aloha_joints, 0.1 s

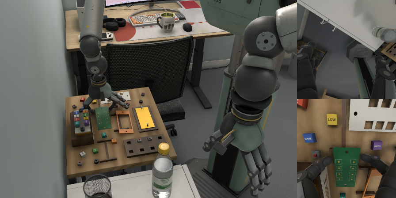R joints 79 50 -122 96 -53 -12 -24, 442 -338 831, -3 -6 -100, -93 37 1, 58, tips 0 -39 136, 23 103 129, 0 37 137, -23 103 129. L joints -51 133 38 114 -61 15 -120, 484 308 1095, 0 0 -100, 0 -100 0, 126, tips 0 76 145, 23 -74 147, 0 -74 147, -23 -74 147. Torso joints 872. Camera 935 525 1629, -53 -60 -60, -76 65 1
[-0.882, 2.326, 0.670, 1.994, -1.061, 0.268, -2.103, 1.00, 0.000, 0.076, 0.145, 0.023, -0.074, 0.147, 0.000, -0.074, 0.147, -0.023, -0.074, 0.147, 1.383, 0.871, -2.136, 1.676, -0.933, -0.212, -0.413, 0.46, 0.000, -0.039, 0.136, 0.023, 0.103, 0.129, 0.000, 0.037, 0.137, -0.023, 0.103, 0.129, 0.872]

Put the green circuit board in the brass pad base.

[-0.882, 2.326, 0.669, 1.995, -1.061, 0.268, -2.102, 1.00, 0.000, 0.076, 0.145, 0.023, -0.074, 0.147, 0.000, -0.074, 0.147, -0.023, -0.074, 0.147, 1.381, 0.871, -2.136, 1.676, -0.931, -0.214, -0.413, 0.46, 0.000, -0.038, 0.134, 0.023, 0.103, 0.129, 0.000, 0.036, 0.136, -0.023, 0.103, 0.129, 0.872]
